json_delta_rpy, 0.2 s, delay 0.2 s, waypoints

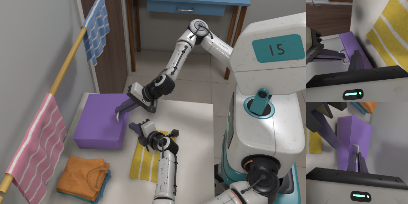R 590 -60 130, 73 6 -68, 68 5 73, 7. L 528 -31 75, 68 -59 -44, -32 30 -90, 0. Base. Camera 291 681 1054, 14 -66 -74, -98 -20 0

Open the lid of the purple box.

{"right": {"position": {"x": -1.1, "y": 0.1, "z": 0.4}, "rotation": {"roll": -0.3, "pitch": -0.5, "yaw": 0.0}, "grip": 0.05}, "left": {"position": {"x": 14.0, "y": -2.6, "z": -3.8}, "rotation": {"roll": 1.8, "pitch": 3.0, "yaw": -4.2}}, "base": {"forward": -0.3, "left": 0.0, "turn_left": 0.0}}
